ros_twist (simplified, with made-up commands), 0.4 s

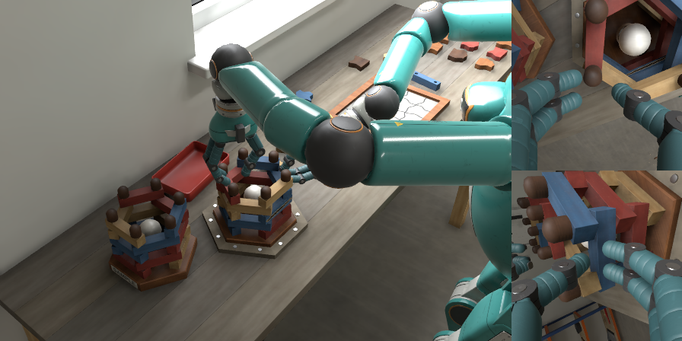R 479 169 120, 56 66 -51, -33 -39 -86, 11, tips 0 -15 146, 12 13 147, -12 13 147. L 538 292 182, 0 1 -100, -63 -77 -1, 26, tips 0 22 146, 12 -21 147, -12 -21 147. Base. Camera 81 1032 924, 37 -67 -65, -88 -48 0

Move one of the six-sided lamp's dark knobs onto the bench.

right_twist: {linear: {x: 0.008, y: 0.011, z: -0.013}, angular: {x: 0.00, y: 0.00, z: 0.00}}
right_gripper: {position: 0.011}
right_thumb: {thumb_x: 0.000, thumb_y: 0.000, thumb_z: 0.000}
right_index: {index_x: 0.000, index_y: 0.000, index_z: 0.000}
right_middle: {middle_x: 0.000, middle_y: 0.000, middle_z: 0.000}
left_twist: {linear: {x: 0.000, y: 0.000, z: 0.000}, angular: {x: 0.00, y: 0.00, z: 0.00}}
left_gripper: {position: 0.027}
left_thumb: {thumb_x: 0.000, thumb_y: 0.000, thumb_z: 0.000}
left_index: {index_x: 0.000, index_y: 0.000, index_z: 0.000}
left_middle: {middle_x: 0.000, middle_y: 0.000, middle_z: 0.000}
cmd_vel: {linear: {x: 0.000, y: 0.000}, angular: {z: 0.000}}
